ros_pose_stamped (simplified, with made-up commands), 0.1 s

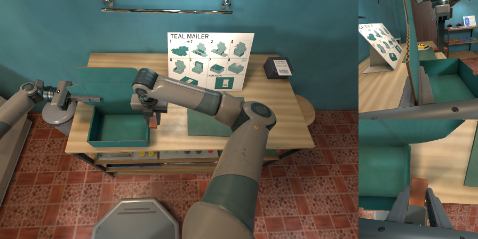R 540 -151 131, 0 0 -100, -10 -99 0, 34. L 646 94 152, -1 -99 -14, -100 0 5, 2. Base. Camera 190 -222 830, 45 -5 -89, -3 -100 4
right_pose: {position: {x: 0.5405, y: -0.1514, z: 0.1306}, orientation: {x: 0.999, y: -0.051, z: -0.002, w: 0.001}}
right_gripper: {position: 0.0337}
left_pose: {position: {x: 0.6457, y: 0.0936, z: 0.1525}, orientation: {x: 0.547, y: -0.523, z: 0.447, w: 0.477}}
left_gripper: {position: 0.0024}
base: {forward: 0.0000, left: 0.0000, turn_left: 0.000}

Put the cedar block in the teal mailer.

right_pose: {position: {x: 0.5429, y: -0.0831, z: 0.1307}, orientation: {x: 1.000, y: -0.025, z: 0.000, w: -0.002}}
right_gripper: {position: 0.0240}
left_pose: {position: {x: 0.6455, y: 0.0938, z: 0.1528}, orientation: {x: 0.546, y: -0.521, z: 0.448, w: 0.479}}
left_gripper: {position: 0.0000}
